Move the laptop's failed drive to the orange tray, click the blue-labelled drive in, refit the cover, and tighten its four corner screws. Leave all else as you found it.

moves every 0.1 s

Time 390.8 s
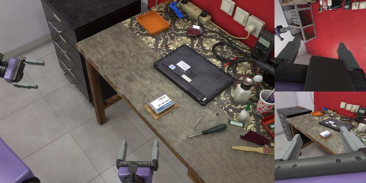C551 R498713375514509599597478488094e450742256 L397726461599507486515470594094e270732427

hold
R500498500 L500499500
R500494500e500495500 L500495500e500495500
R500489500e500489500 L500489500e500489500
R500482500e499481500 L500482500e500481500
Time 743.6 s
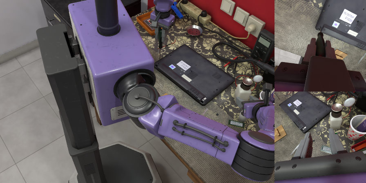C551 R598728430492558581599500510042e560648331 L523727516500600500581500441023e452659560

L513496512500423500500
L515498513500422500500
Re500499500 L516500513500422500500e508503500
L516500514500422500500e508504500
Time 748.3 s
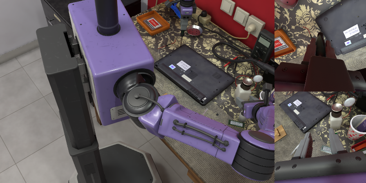C551 R598728430492558581599500510042e561648331 L552734545500600500499500400023e470668559

L500502500500569500500
L501502500500579500500
L501502500500583500500e503497500
L501502500500584500500
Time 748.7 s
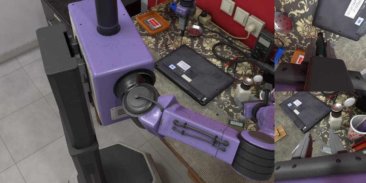C551 R598728430492558581599500510042e561648331 L552734545500600500436500423023e470666559

L500503500500585500500
L500502500500585500500
L500502500500585500500
L500502500500585500500
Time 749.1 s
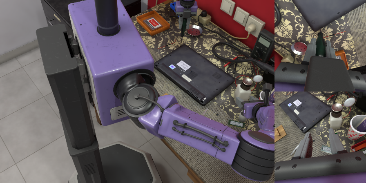C551 R598728430492558581599500510042e560648331 L552734545500600500400500502023e471664559

L500502500500585500500
L500502500500585500500e501496500
L500502500500585500500
L499502500500585500500
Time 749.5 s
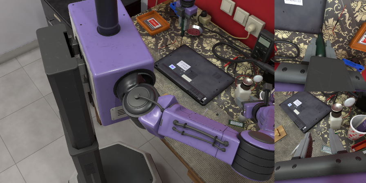C551 R598728430492558581599500510042e560648331 L552734545500600500448500585023e471663559

L499502500500585500500
L499502500500585500500
L499502500500585500500e500496500
L499502501500585500500
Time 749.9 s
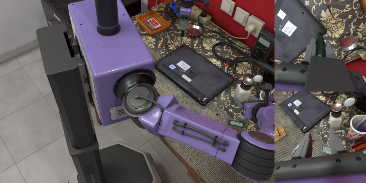C551 R598728430492558581599500510042e560648331 L552734544500600500534500594023e471661559

L499502501500585500500
L499502501499585500500
L499502501500585500500
L500502501500585500500e502496500
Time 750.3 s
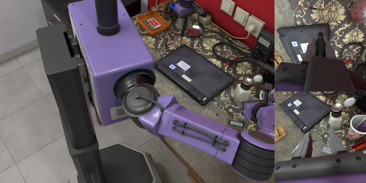C551 R598728430492558581599500510042e561648331 L552734545500600500595500532023e471659559

L500502501500585500500
L500502501500586500500
L500502501500586500500
L500502501500581500500
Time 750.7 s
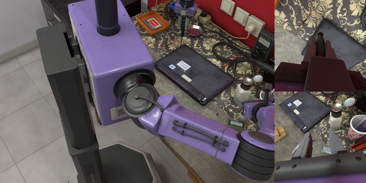C551 R598728430492558581599500510042e560648331 L552734545500600500590500456023e472657559

L500502501500560500500
L500502501500536500500
Le499503501
hold
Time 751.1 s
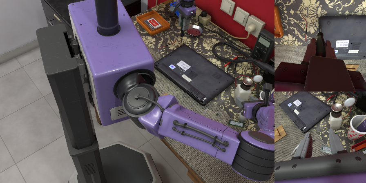C551 R598728430492558581599500510042e560648331 L552734545500600500546500411023e472656559

hold
hold
hold
hold
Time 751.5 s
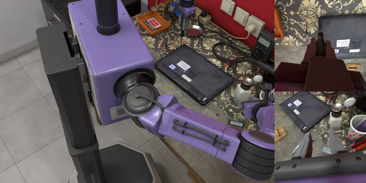C551 R598728430492558581599500510042e561648331 L552734545500600500545500411023e472657559

L500499500
L500497500500496500500
L500497500500475500500
L500497500500451500500
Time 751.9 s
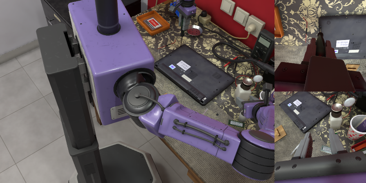C551 R598728430492558581599500510042e561648331 L552734545500600500547500412023e472657559

L499498500500431500500
L499499500500422500500
L500499500500418500500
L500499500500417500500e499506501
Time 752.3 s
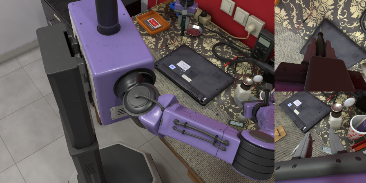C551 R598728430492558581599500510042e561648331 L552733545500600500596500472023e472657559

L500500500500416500500
L500500499500416500500
L500499499500416500500
L501499499500416500500e499507499
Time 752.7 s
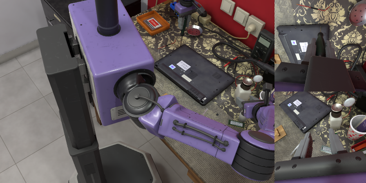C551 R598728430492558581599500510042e560648331 L552733545500600499582501557023e471659559

L501500500500416500500
L500500500501415501500
L500500500501415501500
L500500500501415501500
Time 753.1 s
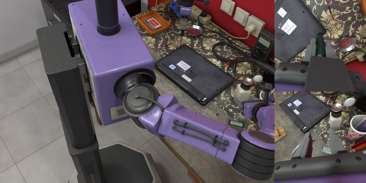C551 R598728430492558581599500510042e561648331 L552733545499600499507501600023e471661559

L501500500501416500500
L500500500500416500500e497507500
L500500501500416500500
L499499501500416500500
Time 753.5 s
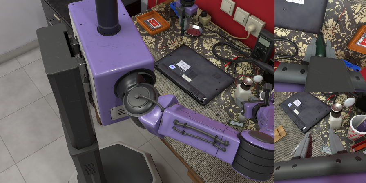C551 R598728430492558581599500510042e561648331 L552733545499600499426500568023e471663559

L500500501501416500500
L500500500501416500500
L500500500501416501500e500509499
L500500500500415501500
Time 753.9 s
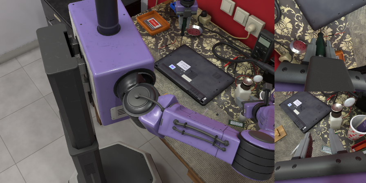C551 R598728430492558581599500510042e561648331 L552733545500600500401500485023e470664559

L499500500500415500500
L499500500500415500500
L499499500500416500500
L499499500500420500500
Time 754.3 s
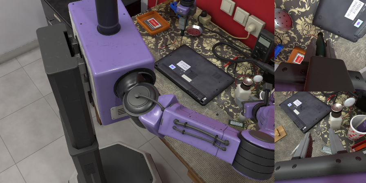C551 R598728430492558581599500510042e561648331 L552733545499600500450499413023e470667559

L500500500500441500500
L500500500500465500500
hold
hold
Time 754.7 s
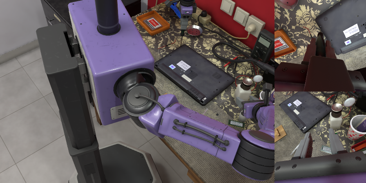C551 R598728430492558581599500510042e561648331 L552733545500600499499499400023e470667559

L500499500500498500500
hold
hold
L500502500
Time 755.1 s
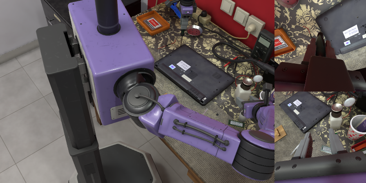C551 R598728430492558581599500510042e561648331 L552733545500600499501499400023e470667559

L500504499500504500500
L500505499500525500500
L500503500500549500500
L500502500500569500500e503498500
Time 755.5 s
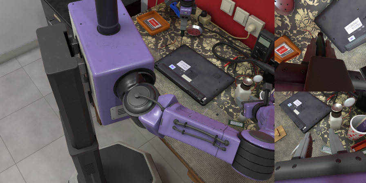C551 R598728430492558581599500510042e561648331 L552734545500600500473499404023e470667559

L500502500500579500500
L500502500500582500500
L500502500500583500500
L500502500500584500500
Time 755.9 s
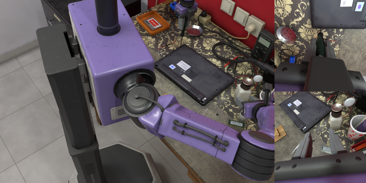C551 R598728430492558581599500510042e561648331 L552734545500600500409500458023e470666559

L500502500500584500500
L500502500500585500500
L500502500500585500500e501497500
L500502500500585500500
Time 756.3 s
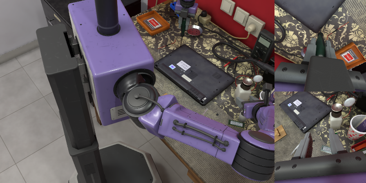C551 R598728430492558581599500510042e561648331 L552734545500600500411500546023e471663559

L500502500500584500500
L499502500500584500500
L499502500500584500500
L499502500500584500500
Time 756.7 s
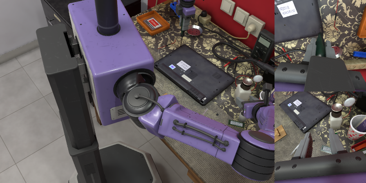C551 R598728430492558581599500510042e561648331 L552734545500600500469500595023e471662559

L499502500500584500500e501496500
L499502501500584500500
L499502501500585500500
L499502501500585500500
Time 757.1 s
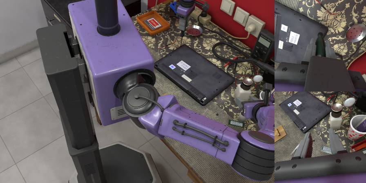C551 R598728430492558581599500510042e561648331 L552734545500600500564500577023e471660559

L500502501500585500500
L500502501500584500500e502496499
L500502501500584500500
L500502501500584500500
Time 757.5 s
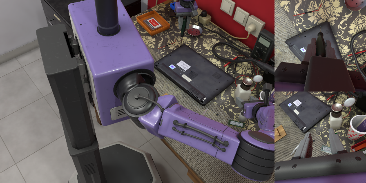C551 R598728430492558581599500510042e560648331 L552734545500600499600500498023e472659559

L500502501500585500500
L500502501500585500500e501497500
L500502501500580500500
L500502501500559500500
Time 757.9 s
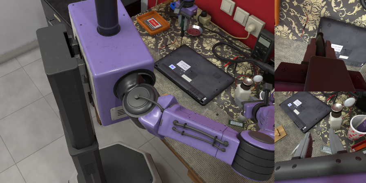C551 R598728430492558581599500510042e560648331 L552734545499600500562500422023e472657559

L500502501500535500500
hold
hold
hold
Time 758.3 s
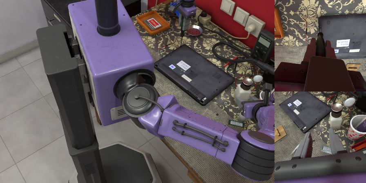C551 R598728430492558581599500510042e560648331 L552734545499600500545500411023e472657559

hold
hold
hold
hold
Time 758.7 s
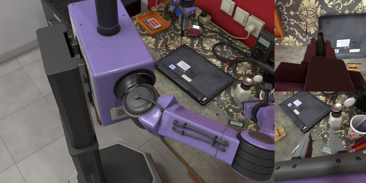C551 R598728430492558581599500510042e560648331 L552734545499600500544500410023e472657559

hold
hold
hold
hold
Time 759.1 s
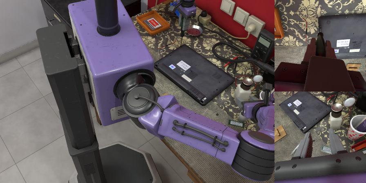C551 R598728430492558581599500510042e560648331 L552734545499600500544500410023e472657559

hold
hold
L500499500
L500497500500495500500
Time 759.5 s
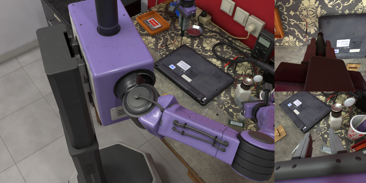C551 R598728430492558581599500510042e560648331 L552734545499600500544500410023e472657559

L500496500500475500500
L500496500500451500500
L499498499500431500500
L499499499500421500500
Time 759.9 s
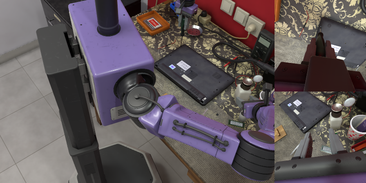C551 R598728430492558581599500510042e560648331 L552733545499600499575500434023e472657559

L500500500500418500500e498506501
L500499500501416500500
L500500500501416500500
L500499500501416500500
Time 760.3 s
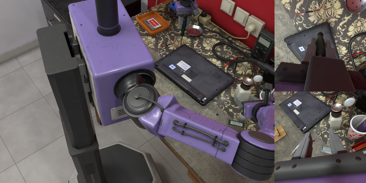C551 R598728430492558581599500510042e560648331 L552733545499600500596501527023e472658559

Re500499500 L500500500500416500500e498507500
L500500500500416500500
L500500500500416500500
L501500500501416500500
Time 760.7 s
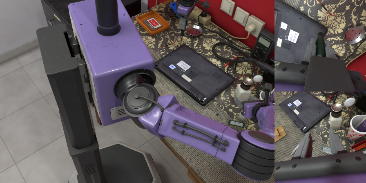C551 R598728430492558581599500510042e560648331 L552733545500600500540501592023e471660559

L500500500501416500500
L501499499501415500500e498506500
L500500500500415500500
L500500500500416500500
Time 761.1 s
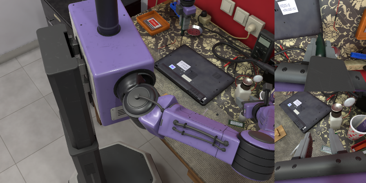C551 R598728430492558581599500510042e560648331 L552733545500600500453500588023e471662559

L500500501500416500500
L500500500500416500500
L500500500501416500500e500509499
L500500500501416501500
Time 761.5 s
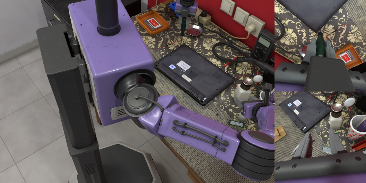C551 R598728430492558581599500510042e560648331 L552733545500600500402500519023e471663559

L499500500500416501500
L499500501500415500500
L499500500500415500500
L499499500500415500500
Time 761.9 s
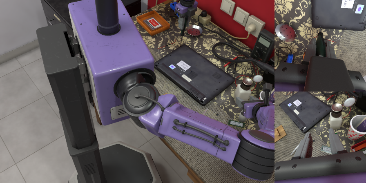C551 R598728430492558581599500510042e561648331 L552733545499600500424499435023e470666559

L500499500500416500500
L500499500500420500500
L500500500500441500500
L500500500500465500500
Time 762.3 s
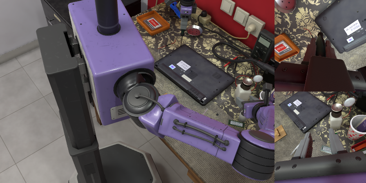C551 R598728430492558581599500510042e561648331 L552733545500600499492499400023e470667559

hold
hold
L500500500500498500500
hold
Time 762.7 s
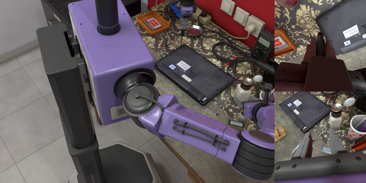C551 R598728430492558581599500510042e561648331 L552733545500600499501499400023e470667559

hold
L499500499
L499501499
L499502499
L500504500500504500500
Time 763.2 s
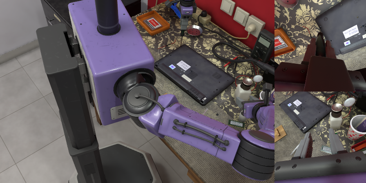C551 R598728430492558581599500510042e561648331 L552733545500600499501499400023e470667559

L500503500500525500500e500502500
L500502500500549500500
L500502500500569500500
L500502500500579500500
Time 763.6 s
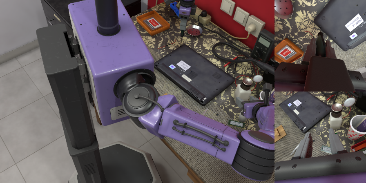C551 R598728430492558581599500510042e560648331 L552734545500600500463500407023e470667559

L500502500500582500500
L500502500500583500500
L500502500500584500500e502496500
L500502500500584500500
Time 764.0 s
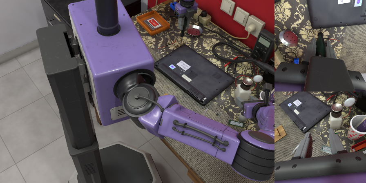C551 R598728430492558581599500510042e560648331 L552734545500600500405500469023e470665559

L500502499500585500500
L500502499500585500500
L500502499500585501500
L500502500500584501500e501496500
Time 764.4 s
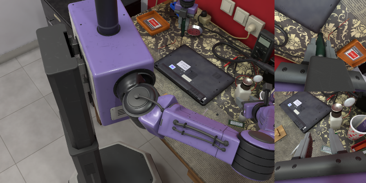C551 R598728430492558581599500510042e561648331 L552734545500600500411500546023e471663559

L499502500500584501500
L499502500499584500500
L499502500499584500500
L499502500499584500500
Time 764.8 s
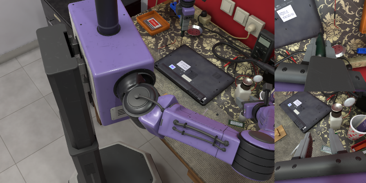C551 R598728430492558581599500510042e561648331 L552734545500600500491500600023e471661559

L499502500500584500500
L499502500500585500500e500496500
L499502500500585500500
L499502501500585500500
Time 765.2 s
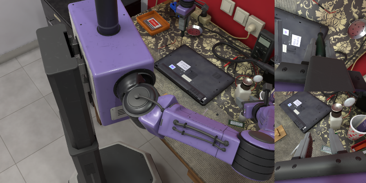C551 R598728430492558581599500510042e561648331 L552734544500600500564500577023e471660559

L499502501500584500500
L499502501500584500500e502496500
L500502501500584500500
L500502501500584500500
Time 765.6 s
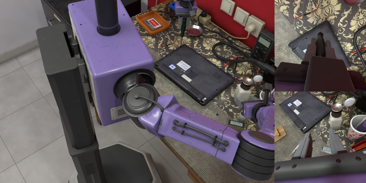C551 R598728430492558581599500510042e561648331 L552734545500600500599500487023e472658559

L500502501500584500500
L500502501500580500500e501497500
L500502501500560500500
hold
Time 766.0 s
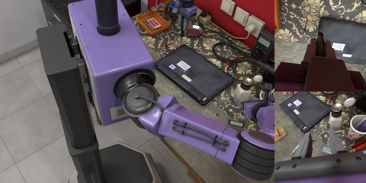C551 R598728430492558581599500510042e561648331 L552734545500600500563500422023e472657559

L500502500500516500500
hold
hold
hold
